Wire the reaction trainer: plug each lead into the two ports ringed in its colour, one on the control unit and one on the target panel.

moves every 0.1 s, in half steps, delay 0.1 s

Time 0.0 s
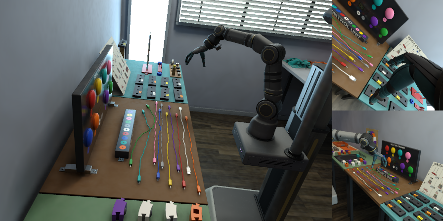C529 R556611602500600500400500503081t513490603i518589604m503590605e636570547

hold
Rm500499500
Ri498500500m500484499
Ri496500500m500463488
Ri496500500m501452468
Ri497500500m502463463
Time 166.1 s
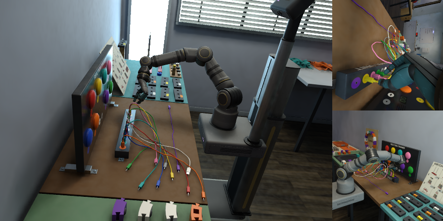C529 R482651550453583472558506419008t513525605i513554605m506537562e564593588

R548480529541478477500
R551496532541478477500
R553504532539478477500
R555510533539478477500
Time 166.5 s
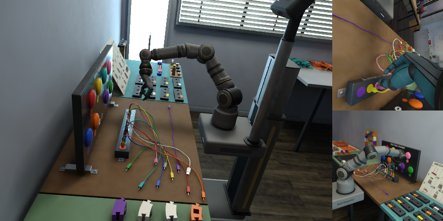C529 R490649555465593486569515429008t513525605i513554605m506537562e564589582

R555514533539478477500
R557514535541478477500
R557516535541478477500
R557514535540478479500
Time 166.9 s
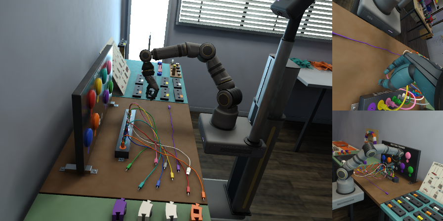C529 R499651561478597503578520441008t513525605i513554605m506537562e564586579

R557514535539478479500
R557514533539478479500
R557514533539478477500
R557516533541478477500
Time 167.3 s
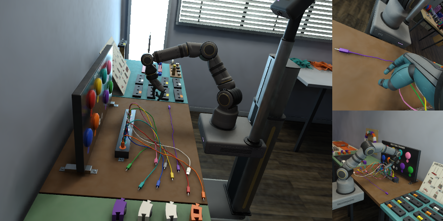C529 R509653567487597521587522455008t513525605i513554605m506537562e565584575

R557516533541478477500
R555518533540478479500
R555520533539478479500
R549524531539478479500
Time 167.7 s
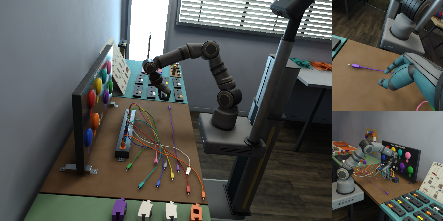C529 R518656572495591541594519471008t513525605i513554605m506537562e566582572

R544530528541478477500
R536538527541478477500
R529544522541478477500
R521552520539478479500
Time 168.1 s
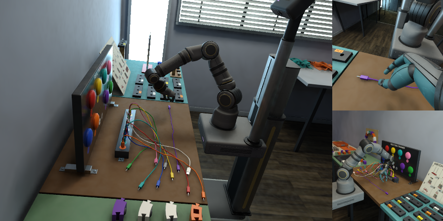C529 R525660577499581559598512485008t513525605i513554605m506537562e563583570

R513556517537478478500
R508552514532482481500
R504544509525486486500
R501528506
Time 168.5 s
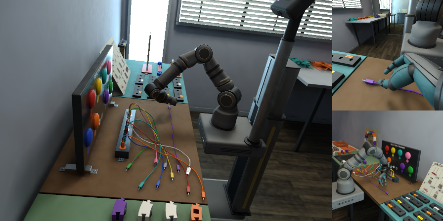C529 R527668580500568573600502498008t513525605i513554605m506537562e555590569

hold
R500506502502498498500
hold
R500500500
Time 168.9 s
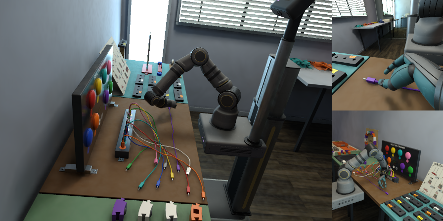C529 R527671581500564577600500500008t513525605i513554605m506537562e553591568

hold
R500502502
R501514516
R502528533
R504538543
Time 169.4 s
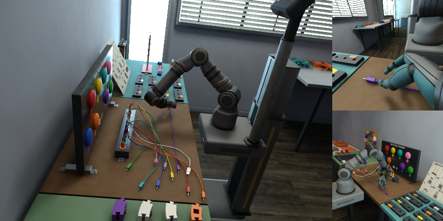C529 R527672582499564577600500501008t513525605i513554605m506537562e553592569

R504538545
R501534539
R500528535
R500518522
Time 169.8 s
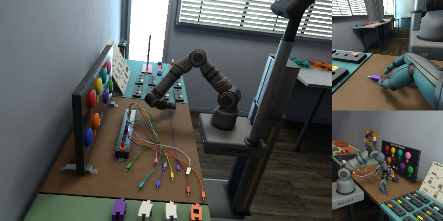C529 R527678589500564577600500501008t513525605i513554605m506537562e552595572

hold
hold
Rt500503500i500497500
Rt499506500i500495500
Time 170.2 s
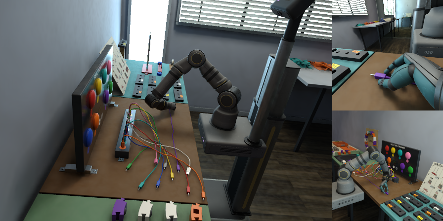C529 R528679591500564577600500501008t513525605i513554605m506537562e551595572

Ri500495500
Rt499505500i500495500
Rt499502499i500498499
R500502502t500506498i501494498m500500499
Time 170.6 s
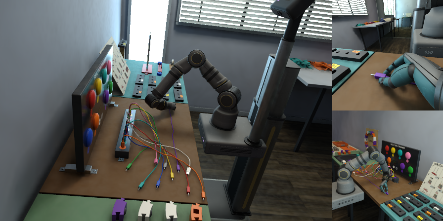C529 R528679591500564577600500501003t513528605i513551606m506537562e552595572

Rt500511496i502490496m500500497
Rt500509497i501492497
Rt500507498i501493498m500500497
Rt500506498i501495498m500500497
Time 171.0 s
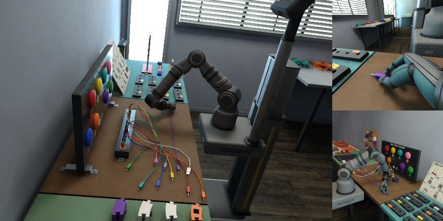C529 R527679591500564577600500501001t514529604i513549605m506537560e551595572

Rt499507498i501493498
Rt499508497i501492497m500500497
Rt499507498i501493498
Rt499508498i501492498m500500497
Rt500509497i502491497
R500496500t500511496i502489496m500500498
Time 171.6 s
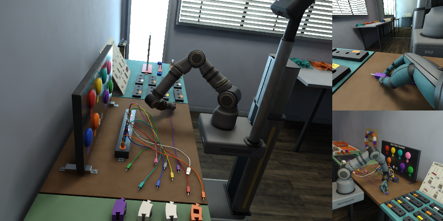C529 R528679591500564577600500501001t514529604i513549605m506537555e551595572

R497476495t500512496m500501498
R494452491498502502500t500508497i501493497
R486434487489506506500t500505499i500496499
R479430484479512512500m500500501
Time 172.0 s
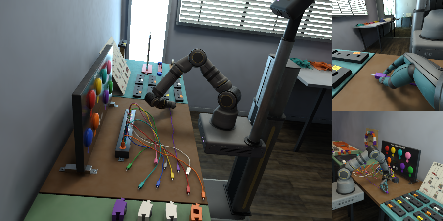C529 R527674590500565576600501500002t513530604i513550605m506538553e554592571

R467434482468518517500
R461438479464522520500i501494498m500499502
R456444476460522521500e530480516
R454446475459524523500e525486517
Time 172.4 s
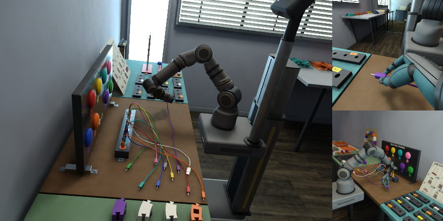C529 R521665586500578563599509489002t513529605i513550605m506537555e559587572

R450452473459524523500
R450456472459524523500
R447464470459522523500
R445470467459522523500
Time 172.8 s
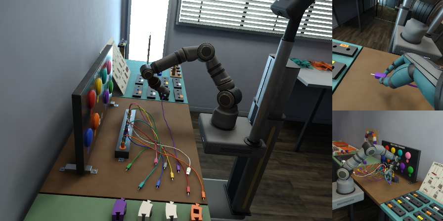C529 R514658581497589545595517473002t513529605i513550605m506537555e562586575

R443476465459522523500
R441480465459524523500
R441484465457524523500
R442486463457524523500
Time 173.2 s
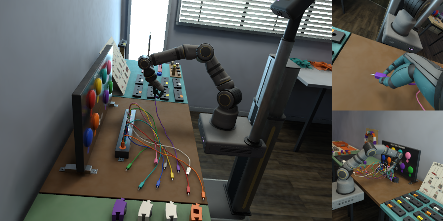C529 R505655575490596525588521458002t513529605i513550605m506537555e561588577

R442486463457524523500
R442486463459524523500i501495499
R442488463459524523500
R442488463459524525500
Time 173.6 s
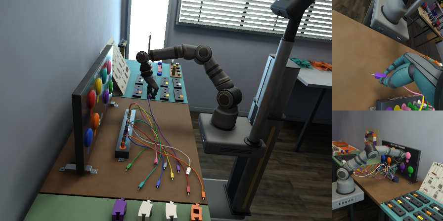C529 R495653568480598506579520442002t513529605i513550605m506537555e559591580

R442488463459524525500t501505498
R442488463459524525500t501506498i501493498
R442490461457522523500t501508497i501492497
R444492463457524523500t501506498i501493498m500500499
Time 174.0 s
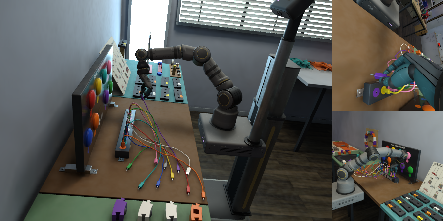C529 R486651561467594488569515429001t513530604i514550606m506537555e559595584

R447504466457524523500t501507498i501492498
R453518469459524523500t501509497i501491497m500501499
R462536477459522523500t501510497i501490496m500501499
R469548482463520522500t502511497i502489496
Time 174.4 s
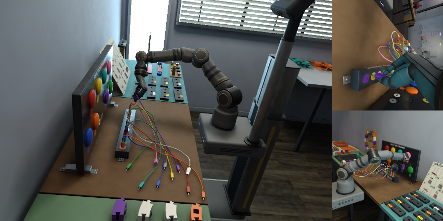C529 R478653556454584473558505419001t513530604i513549605m506538554e559599589

R480552488472516517500t502512496i502489496
R487546492482510511500
R494532497t501508497i500492497m500500499
R498518498t501505499i500495499
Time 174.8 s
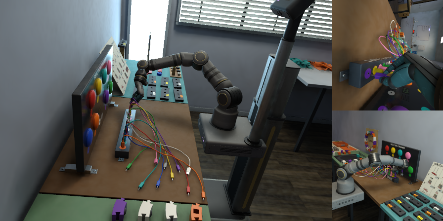C529 R475660554446577466552499415001t514530604i513549605m506538553e560604594

Rm500499501
R500502500t501505499
Rm499499502
hold
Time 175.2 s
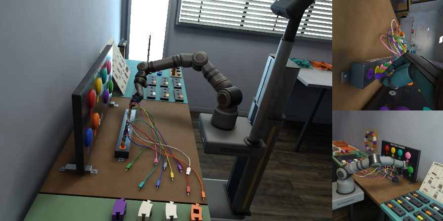C529 R475661554446576465552498415002t514529605i513550606m505537554e560604594

hold
R500498502497500493500
R499498504494500489500
R498502500492500488500
R497506495
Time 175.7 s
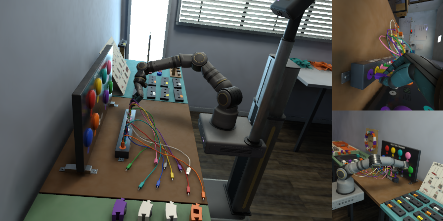C529 R475661554449578464552494415002t514529605i513550606m505537555e559605594

R497510493
R499510496
hold
hold
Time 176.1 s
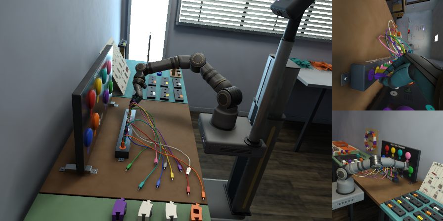C529 R474662553450578463552492415002t514529605i513550606m505537555e558607593

R500502500
hold
hold
hold
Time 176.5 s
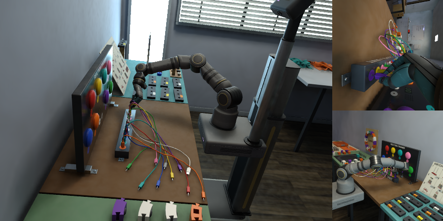C529 R474663553450578463552492415002t514529605i513550606m505537555e558607594

R500504502508502503500t501506498i501493497m500500501
R500506502513500508500t501511496i502488495
R500510502518500511500t502515494i503485493m500501500
R500514502520500512500i503485494m500501498
R499518504518500511500t502518493i503482493
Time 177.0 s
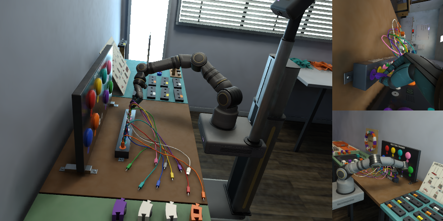C529 R474664554446578469552501414001t514530604i514549605m505537555e559604593

R497518504515500509500t502521491i504479491
R497518504t502524489i504476488
R495518505t503527487i506473486
R495518503t504529485i507471483
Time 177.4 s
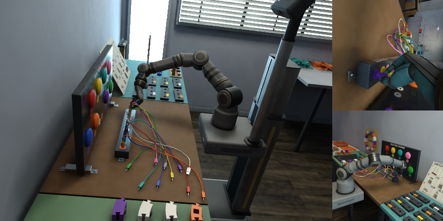C529 R474665554443578473552508415000t514531604i513549605m505538553e560602593

Rt504530484i507469482
R497514504m500500499
hold
hold
hold
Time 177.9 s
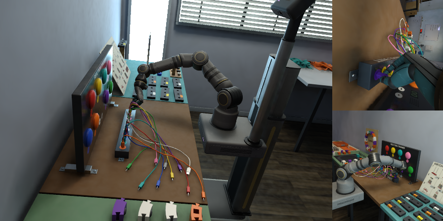C529 R474666554443578473552509415000t513531604i513549605m505538553e560603593

R497504506t504523489i505476488
R497498506t501508497i501491497
R499490506t500499500i500501500
R505480507t500498500
R518462511500502498500t500497500i500500499
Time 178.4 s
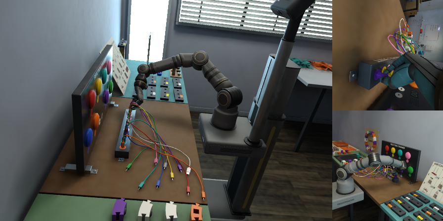C529 R474666554443578473552509415002t513531604i513553606m505538552e560602593

R534444516501506496500t500497500i500500499
R545430521500518490500t500497500i500501499
R552426514497528483500t500496500i500501500m500500502
R550430495496538477500m500500504
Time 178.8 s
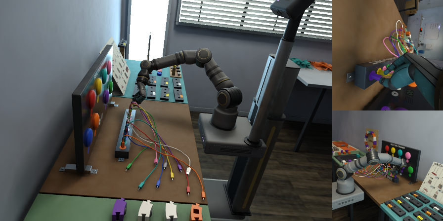C529 R479657557444579476548508412005t513528604i513553605m505538552e567594592

R546440470496542475500t500498501m500499507
R539450442497544473500t500499501m500500504
R537458423497544473500m500500502
R533462410497544473500m500500502
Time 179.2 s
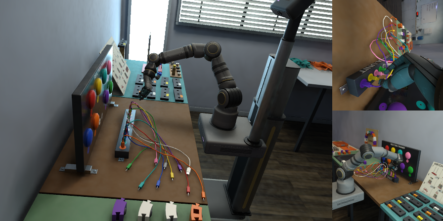C529 R487648552451586487528501404008t513525605i513554605m505537558e576584586

R531466408495546473500m500500502
R532466404495546473500
R532466404495546473500m500500502
R532466404496544475500
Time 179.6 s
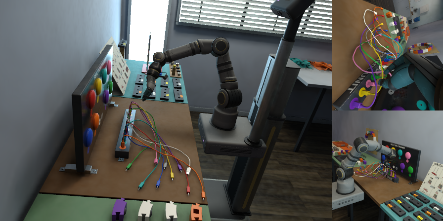C529 R492643538462592496503497400008t513525605i513554605m505537560e581575574

R530466406496544475500m500500502
R530466406496544475500
R530466406497544473500
R530466406495544473500m500500501
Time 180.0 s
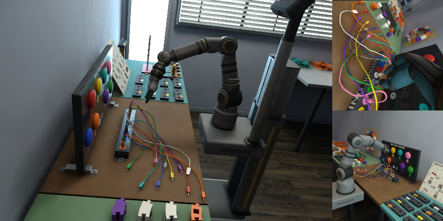C529 R497638524474597502479497402008t513525605i513554605m505537562e586570560

R529468410496544475500
R524472423496538479500
R519478440497530483500
R511486463
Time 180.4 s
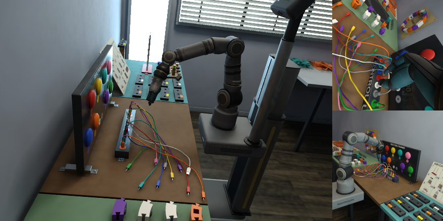C529 R502633510488599505457499410008t513525605i513554605m505537562e590569552

R505492483497510493500
R501496494498504498500
hold
hold
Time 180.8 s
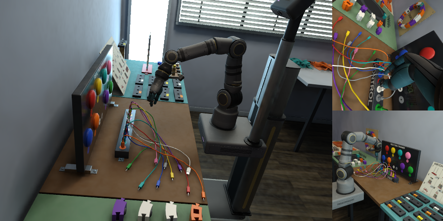C529 R503632507492600504452500412008t513525605i513554605m505537562e590569551

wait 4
R497500504
hold
hold
hold
